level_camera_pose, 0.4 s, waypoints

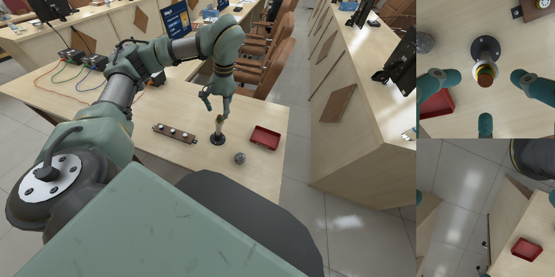R 480 214 51, 0 100 0, -86 0 52, 142, tips 0 -82 147, 71 41 147, -71 41 147. L 45 372 409, 0 100 0, -97 0 23, 62, tips 0 39 147, 34 -19 147, -34 -20 146. Base. Head 31 54. Camera 572, 0 81 59, 100 0 0
R620554263500600500414500552142t500500500i500500500m500500500 L511593352500600500403500523062t500500500i500500500m500500500 B500500500 E500500

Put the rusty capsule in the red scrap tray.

L511594352500600500403500523056t500494500i496502500m504502500
